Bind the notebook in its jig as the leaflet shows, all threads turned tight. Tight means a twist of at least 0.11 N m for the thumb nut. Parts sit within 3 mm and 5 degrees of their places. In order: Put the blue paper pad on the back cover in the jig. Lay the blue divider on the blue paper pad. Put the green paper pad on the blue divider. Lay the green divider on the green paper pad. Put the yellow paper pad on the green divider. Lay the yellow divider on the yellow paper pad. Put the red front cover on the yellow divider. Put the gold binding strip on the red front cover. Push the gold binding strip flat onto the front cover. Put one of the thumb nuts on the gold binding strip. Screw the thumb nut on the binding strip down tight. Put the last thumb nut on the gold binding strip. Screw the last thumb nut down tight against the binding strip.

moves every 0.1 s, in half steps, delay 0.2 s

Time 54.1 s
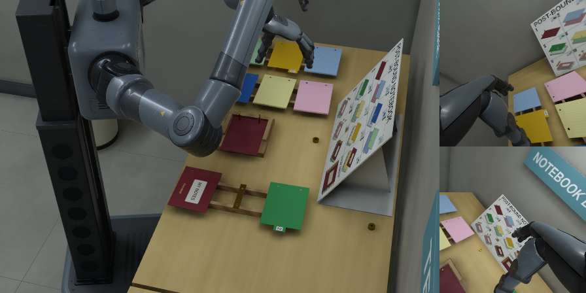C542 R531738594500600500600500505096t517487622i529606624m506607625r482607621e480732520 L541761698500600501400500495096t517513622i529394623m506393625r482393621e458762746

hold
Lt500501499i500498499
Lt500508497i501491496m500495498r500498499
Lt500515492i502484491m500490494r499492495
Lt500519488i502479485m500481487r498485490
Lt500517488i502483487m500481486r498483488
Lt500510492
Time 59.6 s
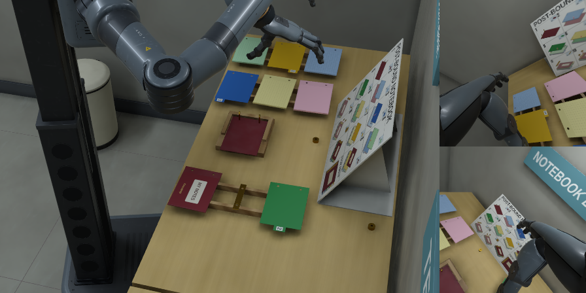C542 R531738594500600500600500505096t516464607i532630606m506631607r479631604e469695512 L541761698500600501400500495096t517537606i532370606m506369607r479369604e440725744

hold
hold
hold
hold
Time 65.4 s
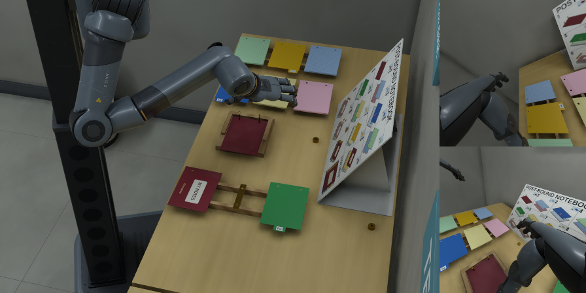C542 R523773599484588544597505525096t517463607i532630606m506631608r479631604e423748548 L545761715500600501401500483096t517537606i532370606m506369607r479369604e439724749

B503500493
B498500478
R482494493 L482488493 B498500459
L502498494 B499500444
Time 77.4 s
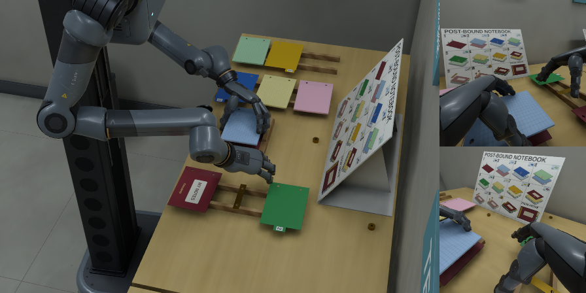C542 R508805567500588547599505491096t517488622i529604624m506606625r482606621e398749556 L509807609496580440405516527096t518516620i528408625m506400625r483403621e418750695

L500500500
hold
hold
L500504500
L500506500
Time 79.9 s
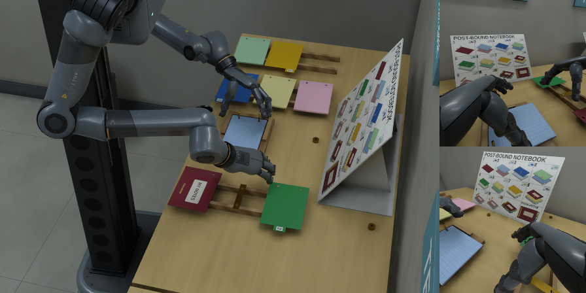C542 R508805567500588547599505491096t517488622i529604624m506606625r482606621e398749556 L508799621496581441405516527096t517514621i529392622m506390623r482391620e415745706

L494508604t500494502i500503501m500500499
L494510600502502502500t499500500i500501500m500501500
L493512592t500502499m500502501
L493512586t500503499
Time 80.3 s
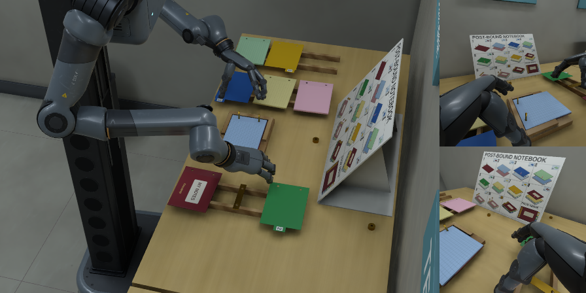C542 R508805567500588547599505491096t517488622i529604624m506606625r482606621e398749556 L507800641496580441405516527096t517510623i529395624m506391623r482393621e417737723

L495514584i500501501
L495516578
L496514560i500501500
L497510540i500499500
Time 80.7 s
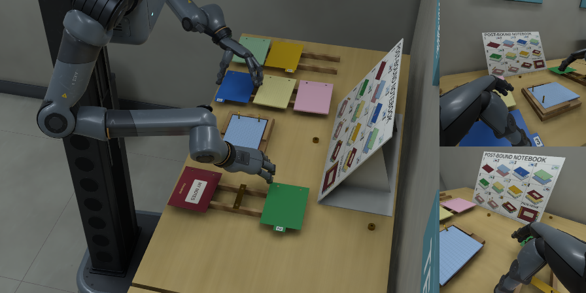C542 R508805567500588547599505491096t517488622i529604624m506606625r482606621e398749556 L505803661495581441405515528096t517513622i529395624m506393624r482393621e423723739

L499506520
Li500499500
hold
hold
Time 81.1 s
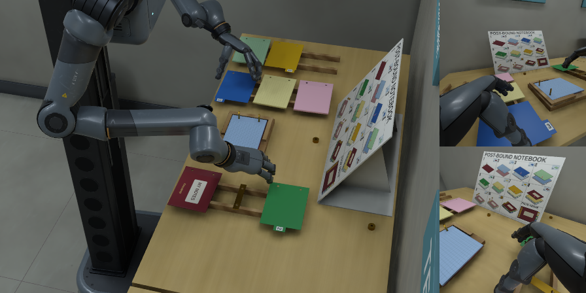C542 R508805567500588547599505491096t517488622i529604624m506606625r482606621e398749556 L505804668495581441405515528096t517513622i529394623m506393624r482393621e428716745

L496510498502500500500
L494522496502502500500
L492528496502502500500
L494526498502502500500
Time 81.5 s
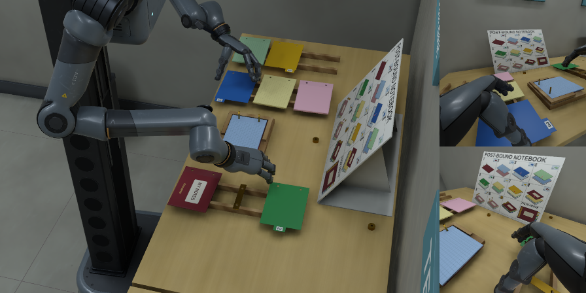C542 R508805567500588547599505491096t517488622i529604624m506606625r482606621e398749556 L504806668495581442405515528096t517513622i529394624m506393624r482393621e428716745

L496522498
L500516500
L500512500
L500510500
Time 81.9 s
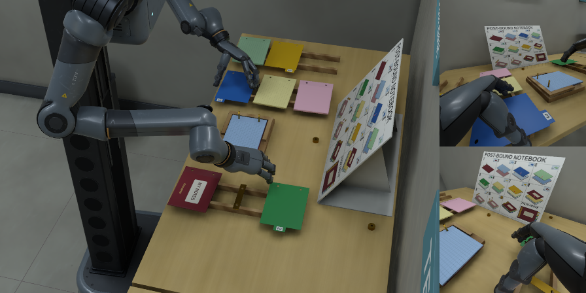C542 R508805567500588547599505491096t517488622i529604624m506606625r482606621e398749556 L503812668495582443406515530096t517513622i529394624m506393624r482393621e429720743

L500508500
hold
hold
hold
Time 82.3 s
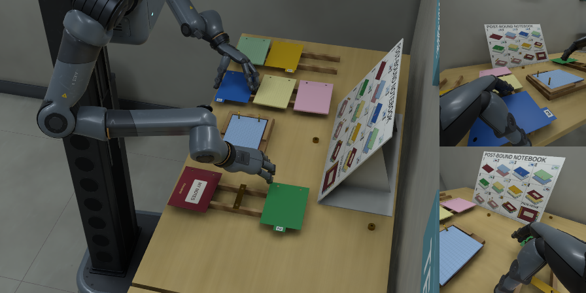C542 R508805567500588547599505491096t517488622i529604624m506606625r482606621e398749556 L503813668495582443406515530096t517513622i529394624m506393624r482393621e430721743

L502504500t500503499i500497499m500497499r500498499
L502508500
L502510498r500498499
L502508498i500499499
L502506500
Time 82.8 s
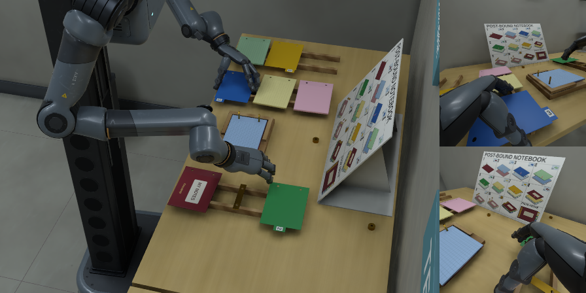C542 R508805567500588547599505491096t517488622i529604624m506606625r482606621e398749556 L504815667495582443406515530096t517516621i529392623m506391624r482391620e430722743

hold
hold
Lt500497501i500503501m500503501r500503501
Li500504501m500505501r500505501
Lt500498501m500505501
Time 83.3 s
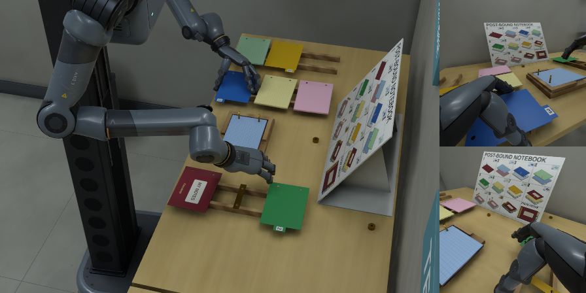C542 R508805567500588547599505491096t517488622i529604624m506606625r482606621e398749556 L504816667495582443406514530096t517516621i529396624m506390623r482390620e431722743

Lm500504500r500504501
Lt500495501m500499500r501507501
Lt500494502m500499500
Lr500501500
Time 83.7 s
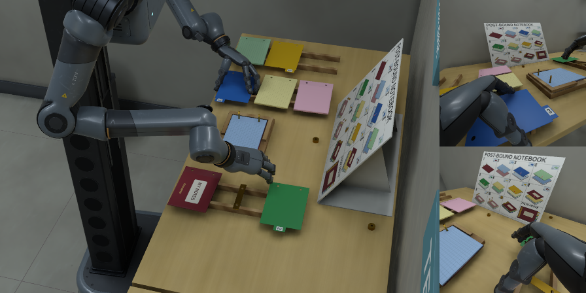C542 R508805567500588547599505491096t517488622i529604624m506606625r482606621e398749556 L504815667495582443406515530096t517515621i528402626m506394624r482394620e431722743

Lt499492503i500499499m500505501r500501500
hold
hold
L500500500t498495502i501497499m500503501
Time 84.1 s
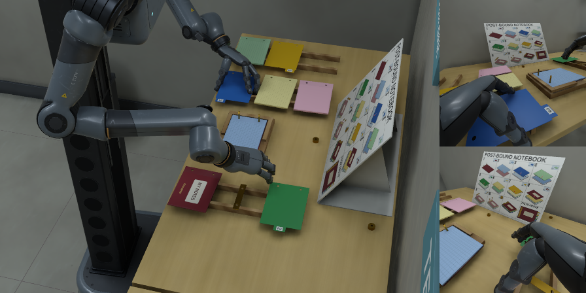C542 R508805567500588547599505491096t517488622i529604624m506606625r482606621e398749556 L504815667495582443406515530096t518513622i528404626m506393624r482395620e431722743

L500492500
L500486500
L500480500
L500478500
L500476500
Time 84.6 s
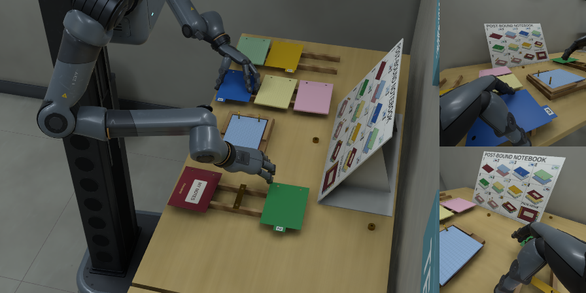C542 R508805567500588547599505491096t517488622i529604624m506606625r482606621e398749556 L504813667494582443406514530096t517513622i528404627m506393625r482396620e430721743

L500476498t500495501r500503501
L500486500
hold
L500500500
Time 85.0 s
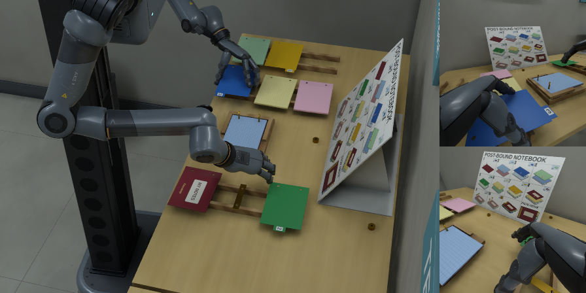C542 R508805567500588547599505491096t517488622i529604624m506606625r482606621e398749556 L504808667495582443406514530096t517512622i528404627m506393625r482396620e428718744

hold
L500498498
L500490490
L501480476
L504470456
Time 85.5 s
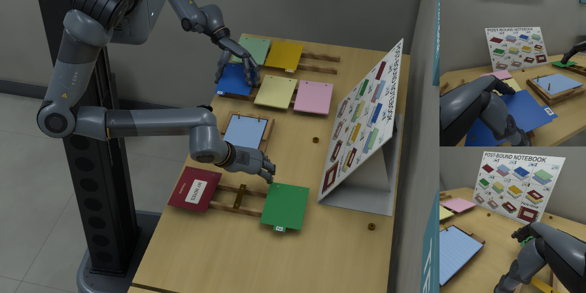C542 R508805567500588547599505491096t517488622i529604624m506606625r482606621e398749556 L504808667494582443406514530096t517512622i528405627m506394625r482396620e428718744

L506464436
L507472418
L511486408500498498500
L513494401
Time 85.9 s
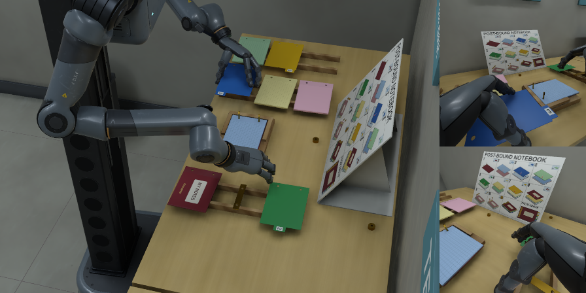C542 R508805567500588547599505491096t517488622i529604624m506606625r482606621e398749556 L505802658494582443406514530096t517512622i528405627m506394625r482396620e423723739

L513496401498498500500
L511498402
L511500404
L507504414500498498500
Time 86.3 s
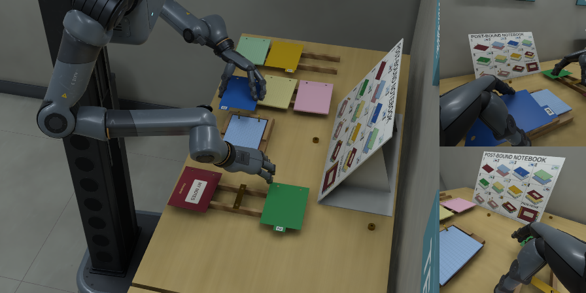C542 R508805567500588547599505491096t517488622i529604624m506606625r482606621e398749556 L508800634496581442405515528096t517512622i528405627m506394625r482396620e416742715

L503508426
L498514442
L496518456
L495520468
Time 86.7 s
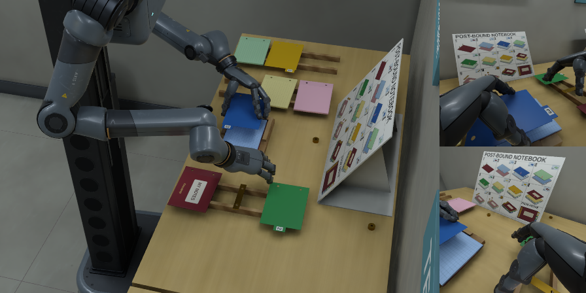C542 R508805567500588547599505491096t517488622i529604624m506606625r482606621e398749556 L509802616497581442405516527096t517512622i528405627m506394625r482396620e416748699

L493516478
L496510488
hold
hold
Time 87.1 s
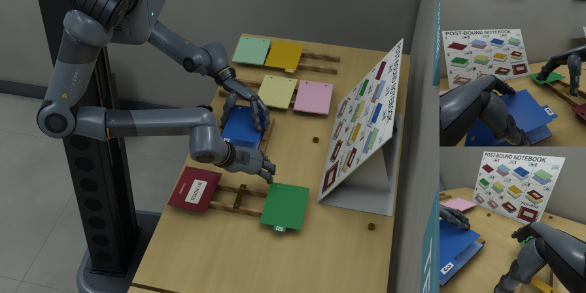C542 R508805567500588547599505491096t517488622i529604624m506606625r482606621e398749556 L508806609497581442405516527096t517512622i528405627m506394625r482396620e415749693

hold
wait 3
L500500502
hold
hold
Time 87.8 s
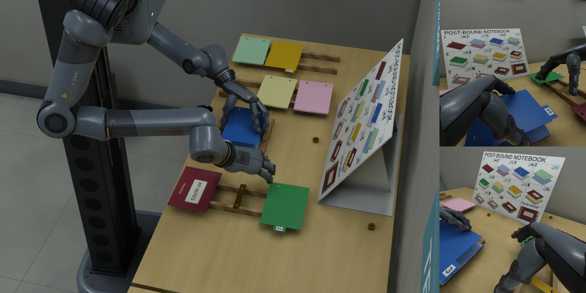C542 R508805567500588547599505491096t517488622i529604624m506606625r482606621e398749556 L508806609497581442405516527096t517512622i528405627m506394625r482396620e416749693

hold
L498502500500502500500
L498504500
L498506500t501496502m500503500r500502501
L498508500
